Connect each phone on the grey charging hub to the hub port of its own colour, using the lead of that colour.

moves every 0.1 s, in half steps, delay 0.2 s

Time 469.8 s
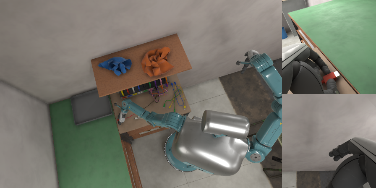C571 R629751375500600500538500592096t515488623i521606624m504606625e660741305 L412916328450587495490500599003t518467606i518440607m506456566e492859318

L482426483500524500500t500497499i501503499
L474410476500534500500
L468400471500540500500i500504498e495504428
L465396473498540501500e484496429
L464394476499538503500
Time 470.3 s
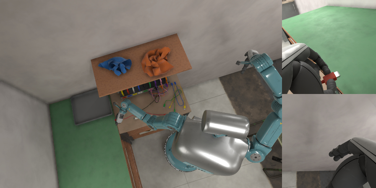C571 R629751375500600500538500592096t515488623i521606624m504606625e660741305 L409901325450587503505500600004t518467606i519440608m506455563e495861309

L464394478501536504500
L464394478502536506500
L464394478502534506500e466474453
L465394480503534505500e459468457
L465394480503534505500e458464463
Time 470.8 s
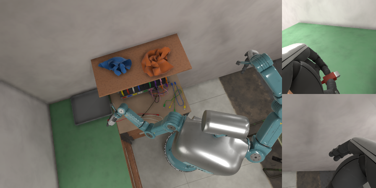C571 R629751375500600500538500592096t515488623i521606624m504606625e660741305 L398871318452585522542500591004t518467606i518440608m506455563e487857292

L463394481503534505500e457460469
L464394483504532507500e457458476
L468394488508528509500e460460483
L471394493512526514500e463462488
L473392496517522518500e466464496
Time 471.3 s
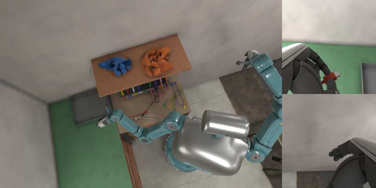C571 R629751375500600500538500592096t515488623i521606624m504606625e660741305 L389843314457582539567500575004t518467606i518440608m506455563e476847284

L474392498519520518500e468464502
L476392500521520517500e466462506
L478406500519518514500e468462507
L481426501515514512500
L488454501510508508500
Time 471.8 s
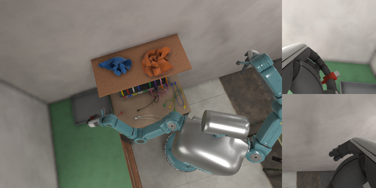C571 R629751375500600500538500592096t515488623i521606624m504606625e660741305 L382814314456568559580500560004t518467606i518440608m506455563e467837284

L494480499
hold
L500500500
hold
hold
